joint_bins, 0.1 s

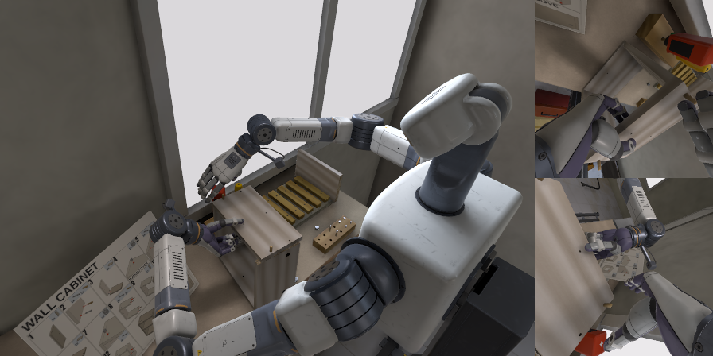R joints 77 20 -77 84 84 -54 -49, 607 62 304, 42 7 -91, -17 99 0, 96, tips 15 -13 123, 21 106 124, 4 106 125, -12 105 122, -28 101 104. L joints 36 39 -38 92 103 -85 105, 483 94 251, -30 -95 0, -1 1 100, 38, tips 15 -20 124, 24 -73 125, 6 -73 126, -10 -40 66, -21 -39 59. Torso joints 919. Base. Camera -71 545 1031, 54 -55 -64, -69 -73 4

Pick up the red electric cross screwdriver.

127 128 128 126 124 130 141 197 128 127 128 128 126 128 128 128 128 128 128 128 127 132 127 128 128 128 128 128 128 128 101 128 128 128 128 128 128 128 128 128 128 128 128 128 128 128 128 128 128 128
